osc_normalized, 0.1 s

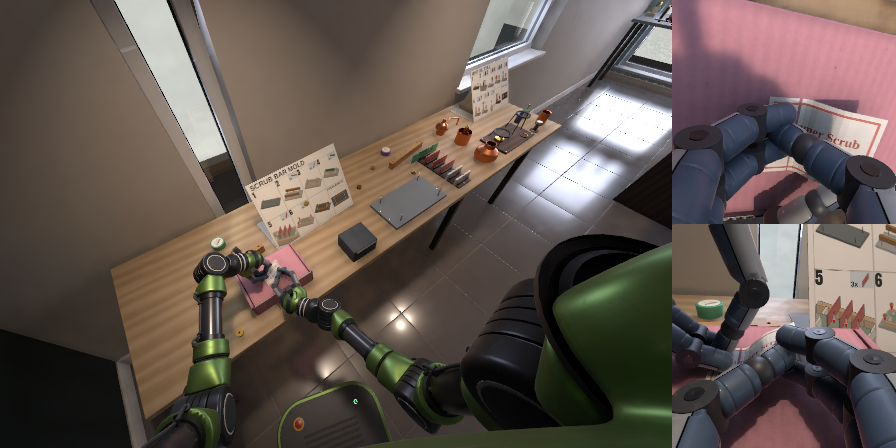R 563 37 99, 97 24 -3, 25 -96 15, 0, tips 0 -1 143, 12 4 146, -12 3 146. L 583 91 86, 13 -21 -97, 39 -89 25, 0, tips 0 -1 142, 12 -1 145, -12 -1 145. Base. Camera 101 -23 916, 59 -19 -79, -31 -95 0

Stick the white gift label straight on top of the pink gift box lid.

[0.000, 0.000, 0.000, 0.000, 0.000, 0.000, 1.00, 0.000, 0.008, -0.001, 0.000, -0.007, 0.000, 0.000, 0.000, 0.000, 0.000, -0.012, -0.001, 0.000, 0.000, 0.000, 1.00, 0.000, 0.011, 0.010, 0.000, -0.009, 0.004, 0.000, 0.000, 0.000, 0.000, 0.000, 0.000]
